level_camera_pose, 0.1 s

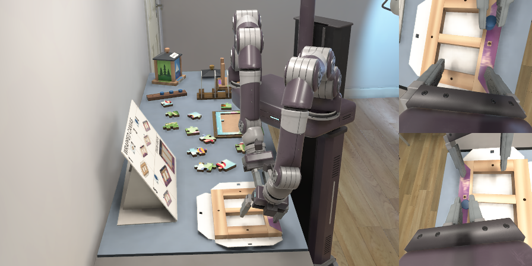R 182 824 1274, 16 76 -64, -97 0 -24, 19. L 154 844 1172, -25 86 44, 96 26 4, 94. Base. Camera 1692, -1 43 90, 100 3 0
R546706568516576436403500476019 L538711543475586544596526504094 B500500500

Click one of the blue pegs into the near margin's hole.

R547708564516576436403500476000 L538712543474586544596528504094
